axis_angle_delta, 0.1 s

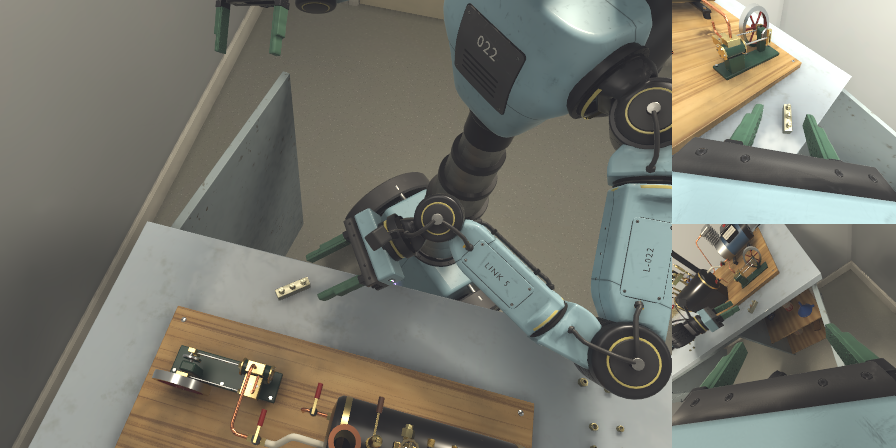R 421 -241 1108, 50 61 -61, 55 -77 -33, 110. L 492 143 980, 84 -20 -50, -22 -98 3, 57. Camera 618 383 1666, -25 -40 -88, -87 50 2

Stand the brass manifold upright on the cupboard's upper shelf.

right position: 0.0 0.0 0.0; rotation: 0.69 -0.31 0.65 0.1
left position: 2.0 -1.7 -1.0; rotation: 0.31 0.37 0.88 7.2; gripper: 5.4
